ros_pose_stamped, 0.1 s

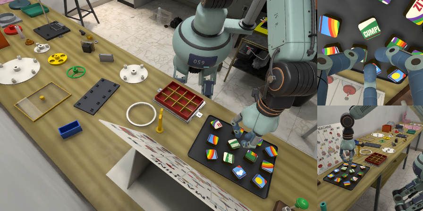R 548 86 101, -1 0 -100, 55 83 0, 16, tips 0 -16 146, 14 8 147, -14 8 147. Base. Camera 868 -175 609, -63 -3 -78, -10 99 4
pose: {position: {x: 0.5481, y: 0.0859, z: 0.1012}, orientation: {x: -0.287, y: -0.958, z: 0.002, w: 0.002}}
gripper: {position: 0.0158}
thumb: {thumb_x: 0.0000, thumb_y: -0.0162, thumb_z: 0.1464}
index: {index_x: 0.0135, index_y: 0.0079, index_z: 0.1466}
middle: {middle_x: -0.0137, middle_y: 0.0080, middle_z: 0.1467}
base: {forward: 0.0000, left: 0.0000, turn_left: 0.000}

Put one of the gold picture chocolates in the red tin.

pose: {position: {x: 0.5474, y: 0.0847, z: 0.1017}, orientation: {x: -0.287, y: -0.958, z: 0.001, w: 0.002}}
index: {index_x: 0.0139, index_y: 0.0079, index_z: 0.1467}
middle: {middle_x: -0.0140, middle_y: 0.0080, middle_z: 0.1467}
base: {forward: 0.0108, left: 0.0168, turn_left: 0.000}
